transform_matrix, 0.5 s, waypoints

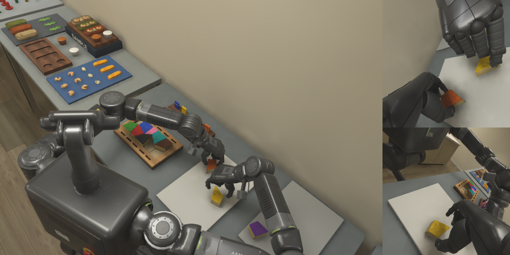R 327 -275 79, 0 0 -100, -4 100 0, 41, tips 15 8 124, 15 85 126, 6 43 74, -10 40 66, -22 39 60. L 453 -196 45, 0 1 -100, -38 93 0, 21, tips 15 -21 124, 15 -71 126, 6 -44 75, -10 -40 67, -21 -39 60. Base. Camera -225 -393 986, 63 28 -73, 47 -88 6
right matrix: -0.999 -0.035 -0.001 0.327 -0.035 0.999 0.000 -0.275 0.001 0.000 -1.000 0.079; gripper: 0.041; thumb: 0.015 0.008 0.124; index: 0.015 0.085 0.126; middle: 0.006 0.043 0.074; ring: -0.010 0.040 0.066; little: -0.022 0.039 0.060
left matrix: -0.927 -0.375 0.003 0.453 -0.375 0.927 0.005 -0.196 -0.004 0.004 -1.000 0.045; gripper: 0.021; thumb: 0.015 -0.021 0.124; index: 0.015 -0.071 0.126; middle: 0.006 -0.044 0.075; ring: -0.010 -0.040 0.067; little: -0.021 -0.039 0.060
base: 0.000 0.000 0.000

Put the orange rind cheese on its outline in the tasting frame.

right matrix: -0.999 -0.035 -0.001 0.328 -0.035 0.999 0.000 -0.275 0.001 0.000 -1.000 0.080; ring: -0.010 0.040 0.065; little: -0.021 0.039 0.060
left matrix: -0.927 -0.375 0.003 0.452 -0.375 0.927 0.005 -0.196 -0.004 0.004 -1.000 0.057; gripper: 0.004; thumb: 0.016 -0.032 0.122; index: 0.016 -0.060 0.123; middle: 0.006 -0.044 0.069; ring: -0.010 -0.040 0.061; little: -0.020 -0.039 0.055
